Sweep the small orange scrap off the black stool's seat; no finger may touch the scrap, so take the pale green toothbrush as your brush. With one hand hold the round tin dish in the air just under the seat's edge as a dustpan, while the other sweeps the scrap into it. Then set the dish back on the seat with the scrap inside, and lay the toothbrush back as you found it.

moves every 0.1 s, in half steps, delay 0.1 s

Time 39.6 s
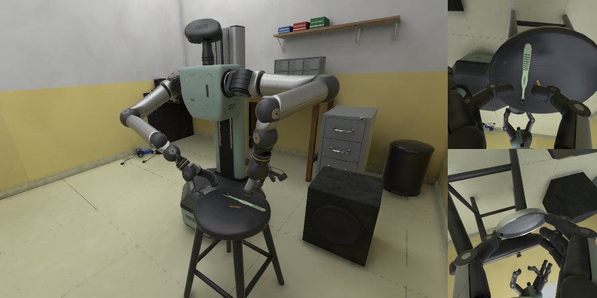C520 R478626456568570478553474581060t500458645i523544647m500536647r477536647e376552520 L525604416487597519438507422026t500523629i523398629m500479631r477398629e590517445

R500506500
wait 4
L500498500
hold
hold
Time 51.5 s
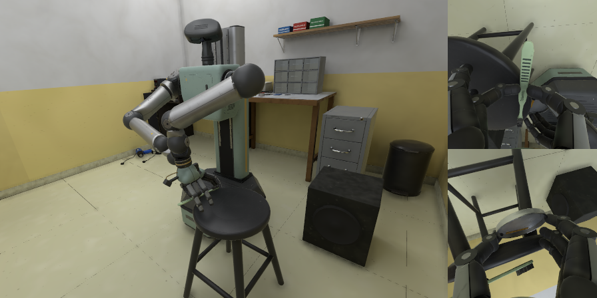C520 R482626451567570475556474579060t500458645i523544647m500536647r477536647e380554517 L468612423512599501431508571008t500515629i523416642m500490631r477416642e524505415

R481494531 L559482498504450498500
R484474528 L561492505504442498500
R490450518 L563496509504440498500
R495434509 L566498509504438498500i500499500m500506496r500499500
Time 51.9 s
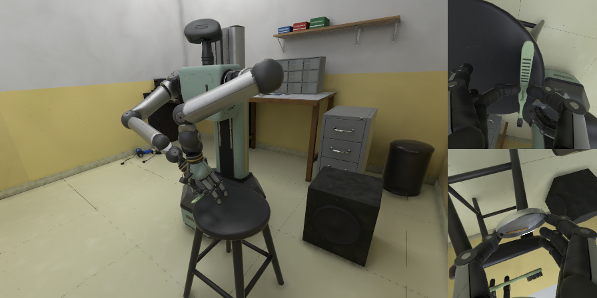C520 R479623456567570475556474579060t500458645i523544647m500536647r477536647e375551521 L481608423512599508409507541008t500515629i523416642m500490631r477416642e540505417

R499430502 L564500508504438498500t500496498i500501501m500507496r500501501
R502430486500504500500 L563498509504438498500i500503502m500508495r500503502
R503442471500508500500 L560498509503440500500t500495497i500504502m500509494r500504502
R506466450500514500500e515480473 L562498511504440501500t500494497m500510494
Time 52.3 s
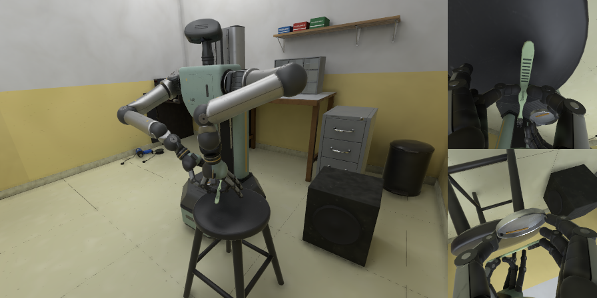C520 R479608454566570473558475577060t500458645i523544647m500536647r477536647e373545518 L495608424506599516400507495008t500516629i523418643m500490631r477418643e559509422

R507488433500522500500 L563498509504440501500t500493496i500503501r500503501
R507498424500524500500 L563498509503440503500t500495497i500503501m500508495r500503501
R508500423500524500500 L563498509503440503500t500497498i500501500m500505497r500501500
R508500423500524500500 L559498511503444503500i500498499r500498499
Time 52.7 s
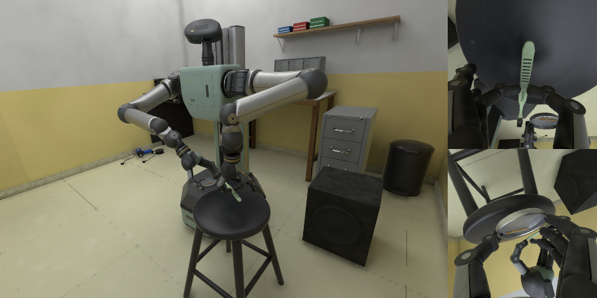C520 R480606439561570464569474567060t500458645i523544647m500536647r477536647e380544512 L509608426496598519413506451008t500516629i523422645m500490631r477422645e579514435

R507498424499526502500 L553498509503450500500i500496498r500496498
R505498423499526502500 L542498507503462500500
R508498423498524499500 L527498505502474501500
R508498423498524499500 L513498503500486500500
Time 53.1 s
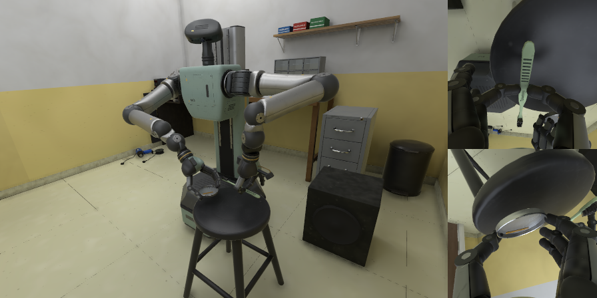C520 R482606421553571453581474553060t500458645i523544647m500536647r477536647e390545505 L520608427488597519435507424008t500516629i523418643m500490631r477419643e590517446

R507498424499526502500
R508500426499524502500
R508500426499524502500
R509506428499524502500
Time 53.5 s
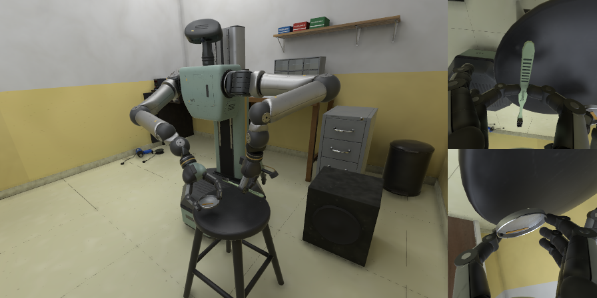C520 R484606403544571444589474537060t500458645i523544647m500536647r477536647e403545498 L521608428488598518438507422008t500516629i523418643m500490631r477418643e591517446

R508516438498520499500
R503528463498512499500
R500534487499506502500
R500528500
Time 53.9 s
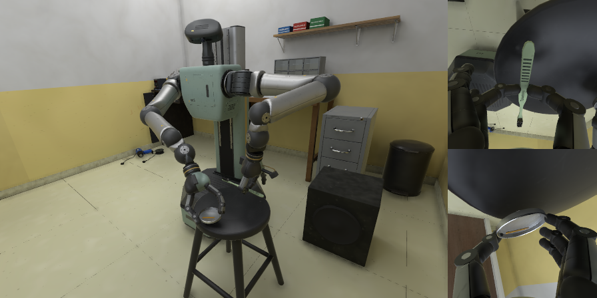C520 R485611392537570439593474526060t500458645i523544647m500536647r477536647e414546496 L521608428488598519438507422008t500516629i523418643m500490631r477418643e591517446

R500520503
hold
hold
R499502502
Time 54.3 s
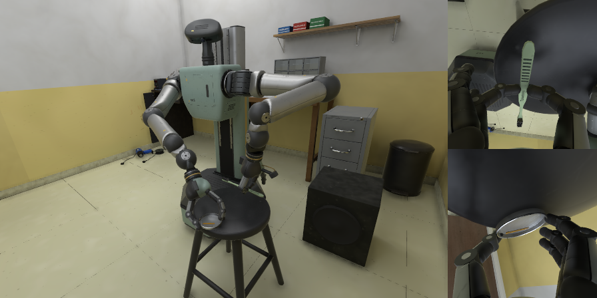C520 R485614392536570439593474526060t500458645i523544646m500536647r477536647e415547496 L520608428488598518438507422008t500516629i523418643m500490631r477418643e591517446

hold
Rt500502500i500496500
Rt500501500i500498500
Rt500499500i500499500
Ri500500501m500501500r500501500
Rt500498500i500501500m500502500r500502500
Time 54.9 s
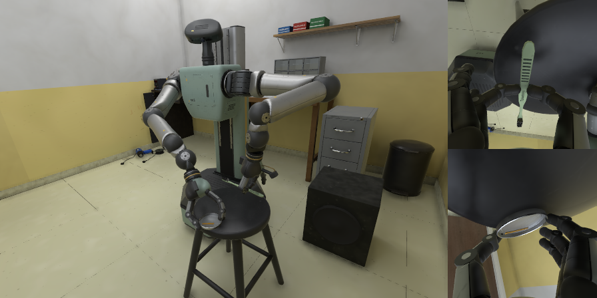C520 R485614392536570439593474526061t500458645i523546646m500536647r477536647e415548496 L520608428488598519438507422008t500516629i523418643m500490631r477418643e591517446

Rt500498500
Rt500496500i500503500m500504500r500504500
Rt500493500i500507500m500509500r500509500
Rt500491500i500511500m500513500r500513500
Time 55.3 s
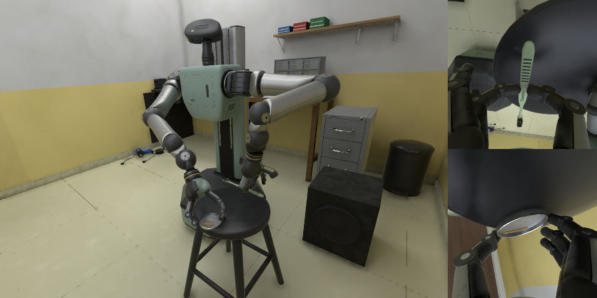C520 R485615392536570439593474526069t500454645i523549646m500541647r477541647e415548496 L520608428488598519438507422008t500516629i523418643m500490631r477418643e591517446

Rt500492500i500512500m500511500r500511500
Ri500506500
Ri500499500
Ri500496500
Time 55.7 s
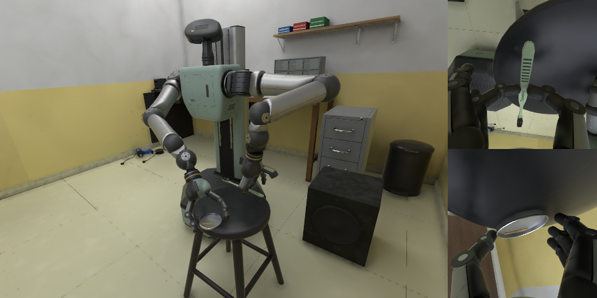C520 R485615392536570439593475526087t500447645i523557646m500551647r477551647e415548496 L520608428488598519438507422008t500516629i523418643m500490631r477418643e591517446

Ri500495500
R499494502i500496500 L498500499
R499480502i500497500e495484496 L496504483498500499500
R497462500 L493510468495500496500
R488448495 L493522468495500496500
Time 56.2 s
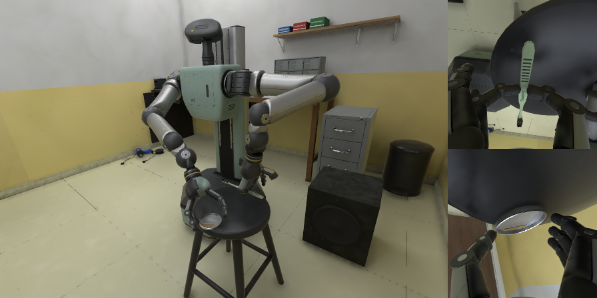C520 R484611392536570439593475526087t500447645i523553646m500552647r477552647e413545496 L520610424489598517438507422008t500516629i523418643m500490631r477418643e588516444

R478444492 L495532478495500496500
R469444487 L499530489
R468450486 L500524497
R471460488 L499518502500500500500
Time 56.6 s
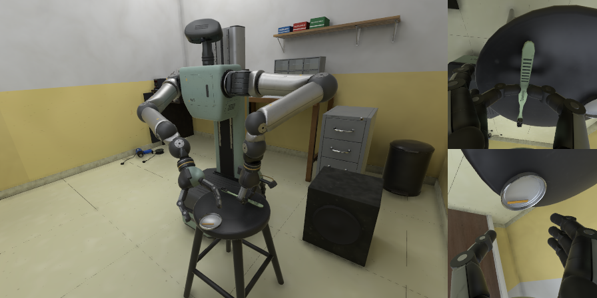C520 R478599389536570439593475526087t500447645i523553646m500552647r477552647e409539495 L519616420491598516438507422008t500516629i523418643m500490631r477418643e585516440

R480474493 L499512502
R490486497 Lt500496497
Lt500495497i500503502m500506497r500501501
L500500503i500505503m500507496r500502501
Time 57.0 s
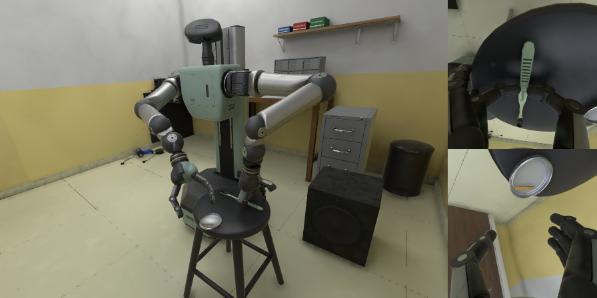C520 R476596388536570439593475526087t500447645i523553646m500552647r477552647e408537494 L519618420492598516438508422008t500516629i523415641m500490631r477418643e584516439

Lt500494496m500509495r500503502
Lt500495497i500504502m500507496r500502501
Lt500498499i500501501m500502499r500499500
Lt500501500i500499500m500499500r500498499
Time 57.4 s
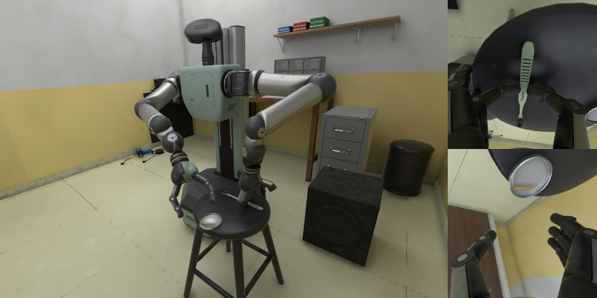C520 R476596388536570439593475526087t500447645i523553646m500552647r477552647e408537494 L519618420492598516438508422008t500516629i523415642m500490631r477420644e584516439

hold
Lt500502500i500500499m500499500
Lt500502500i500500499m500498500
Lt500504500i500501500m500496500
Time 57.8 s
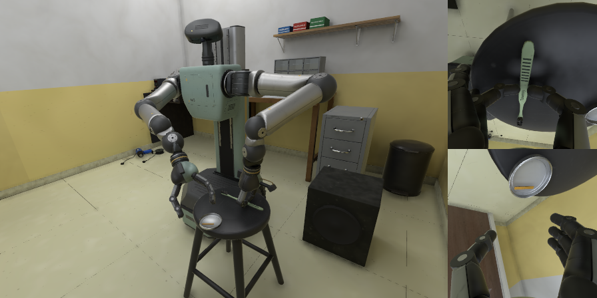C520 R476596388536570439593475526087t500447645i523553646m500552647r477552647e408537494 L519618420491598516438507422010t500517629i523413640m500489631r477418643e584516439

Lt500506500i500497499m500492500r500493496
Lt500507500i500494496m500491500r500486492
Lt500504500i500489492r500487491
Lt500501500i500489492r500489492
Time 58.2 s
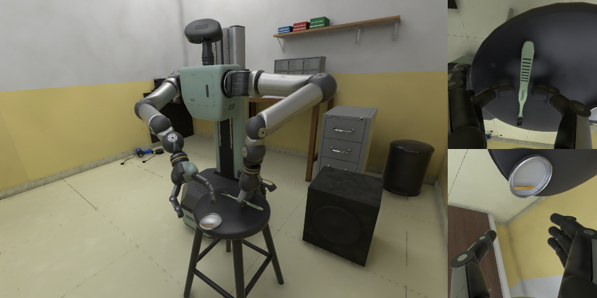C520 R476596388536570439593475526087t500447645i523553646m500552647r477552647e408537494 L519618420491598516438507422025t500523629i523407637m500480631r477406636e584516439

Lr500493494
Li500495496r500491493
hold
Li500498498r500496497
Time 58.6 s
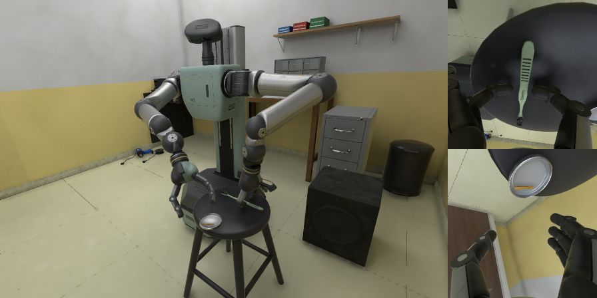C520 R476596388536570439593475526087t500447645i523553646m500552647r477552647e408537494 L519618420491598516438507422026t500523629i523399630m500479631r477399631e584516439

hold
hold
hold
Le497504500
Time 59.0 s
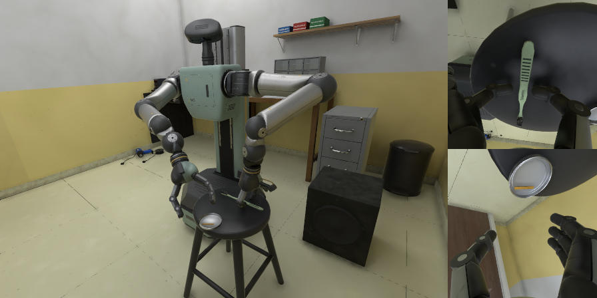C520 R476596388536570439593475526087t500447645i523553646m500552647r477552647e408537494 L519618420491598516438507422026t500523629i523398629m500479631r477399631e584516439

Lr500498498
hold
Le497500500
Le497502500
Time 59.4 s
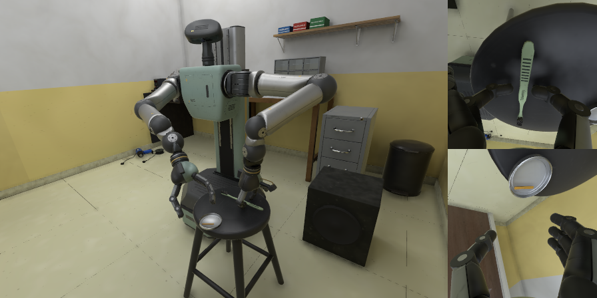C520 R476596388536570439593475526087t500447645i523553646m500552647r477552647e408537494 L519618420491598516438507422026t500523629i523398629m500479631r477399631e584517440

Le497502500
Le497502500
Le496500499
Le496502499
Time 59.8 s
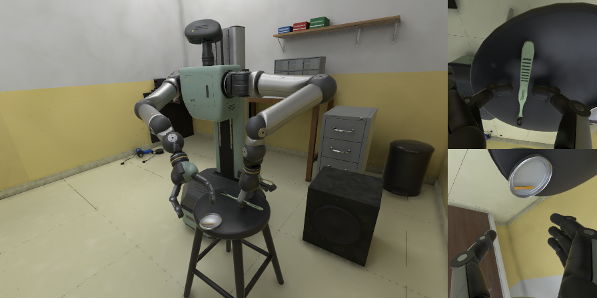C520 R476596388536570439593475526087t500447645i523553646m500552647r477552647e408537494 L519618420491598516438507422026t500523629i523398629m500479631r477399631e585517440

Le497502500
Le497502500
Le497502500
Le497502500
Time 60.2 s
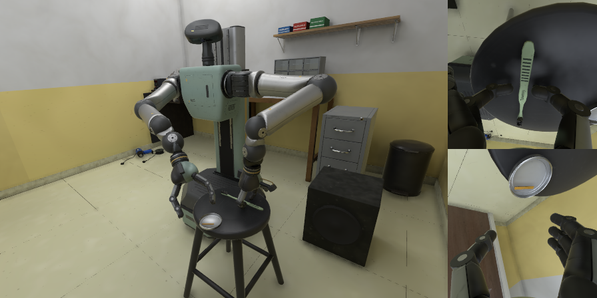C520 R476596388536570439593475526087t500447645i523553646m500552647r477552647e408537494 L519618420491598516438507422026t500523629i523398629m500479631r477399631e585517440

Le497502500
Le497502500
Le497502500
Le497502500
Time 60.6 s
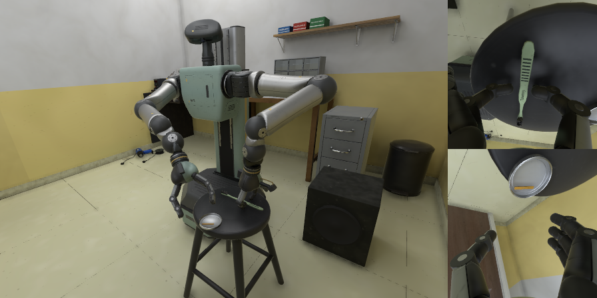C520 R476596388536570439593475526087t500447645i523553646m500552647r477552647e408537494 L519618420491598516438507422026t500523629i523398629m500479631r477399631e585518440

Le497502500
Le497502500
Le497502500
Le497502500
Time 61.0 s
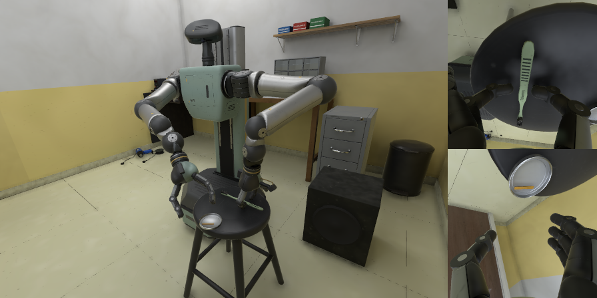C520 R476596388536570439593475526087t500447645i523553646m500552647r477552647e408537494 L519618420491598516438507422026t500523629i523398629m500479631r477399631e585518440

Le497502500
Le497502500
Le497502500
Le497502500
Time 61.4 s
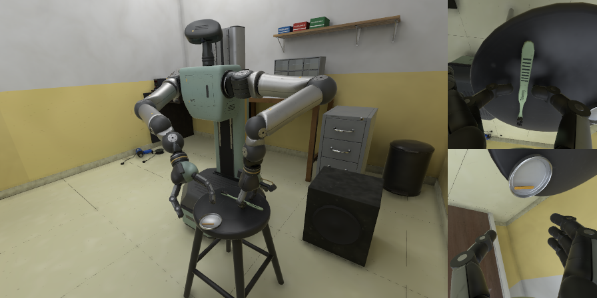C520 R476596388536570439593475526087t500447645i523553646m500552647r477552647e408537494 L519618420491598516438507422026t500523629i523398629m500479631r477399631e585518440

L499484502e500498503
L500464500e503492505
L505450494e506488508
L510444485e509488508
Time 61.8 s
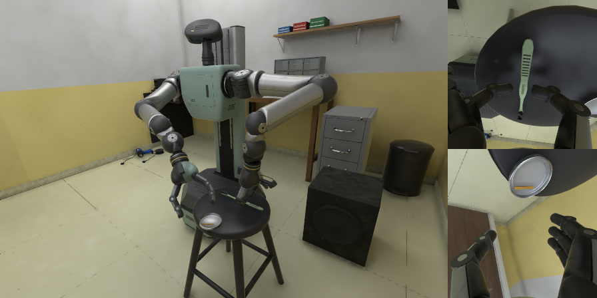C520 R476596388536570439593475526087t500447645i523553646m500552647r477552647e408537494 L519612420491598516438507422026t500523629i523398629m500479631r477399631e586516441

L515440479e508488506
L517438477e508490506
L514448480e503492505
L509464487e500494503
